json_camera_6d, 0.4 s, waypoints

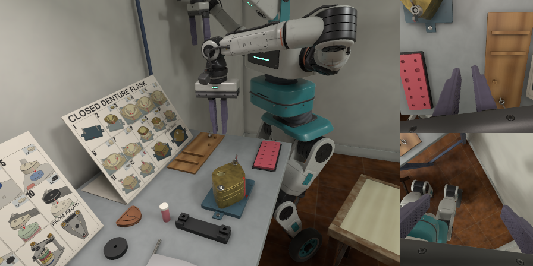R 4 -405 1122, 9 88 46, -41 -39 83, 128. L 67 -12 826, 9 89 45, -95 -6 32, 20. Base. Camera 497, -9 -88 -46
{"right": {"position": [0.004, -0.405, 1.122], "rotation": [-0.908, 0.266, -0.325, -0.409, -0.389, 0.825], "gripper": 0.128}, "left": {"position": [0.067, -0.012, 0.826], "rotation": [-0.307, 0.459, -0.834, -0.947, -0.060, 0.316], "gripper": 0.020}, "base": [0.000, 0.000, 0.000]}

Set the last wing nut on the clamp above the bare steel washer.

{"right": {"position": [0.004, -0.405, 1.122], "rotation": [-0.908, 0.266, -0.325, -0.409, -0.388, 0.826], "gripper": 0.128}, "left": {"position": [0.039, -0.046, 0.956], "rotation": [-0.060, 0.469, -0.881, -0.994, 0.052, 0.095], "gripper": 0.020}, "base": [0.000, 0.000, 0.000]}
